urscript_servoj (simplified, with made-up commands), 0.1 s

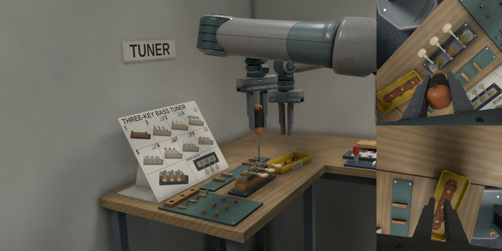R joints 82 73 -89 121 -96 85 -34, 475 -414 127, 0 0 -100, -99 14 0, 18. L joints 99 -5 -97 89 98 -82 -131, 510 -168 203, 0 0 -100, 69 72 0, 33. Torso joints 788. Base. Camera 67 1153 475, 47 -86 -19, -88 -46 -6
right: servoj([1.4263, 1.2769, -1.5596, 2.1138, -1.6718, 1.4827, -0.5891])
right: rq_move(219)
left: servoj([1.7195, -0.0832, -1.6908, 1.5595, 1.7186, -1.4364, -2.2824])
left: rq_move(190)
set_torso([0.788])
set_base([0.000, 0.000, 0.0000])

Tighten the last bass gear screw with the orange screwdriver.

left: servoj([1.7431, -0.0848, -1.7177, 1.5594, 1.7422, -1.4096, -1.6405])
left: rq_move(209)
set_base([0.000, 0.000, -0.0003])
